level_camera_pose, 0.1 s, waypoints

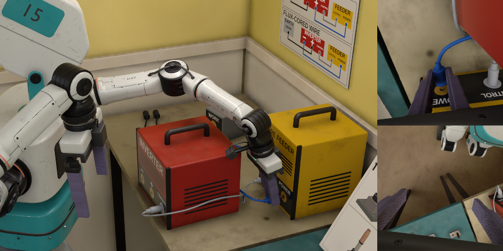R -200 738 1094, 6 99 9, 16 -10 98, 128. L 236 1013 1460, 23 97 9, -36 0 93, 21. Base. Camera 1066, 0 47 88, 100 0 0
R450684524506599509516490598128 L559753615523597509464500593021 B500500500

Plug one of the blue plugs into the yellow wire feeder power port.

R450684524506599509516491598128 L562753616523597509464500593000
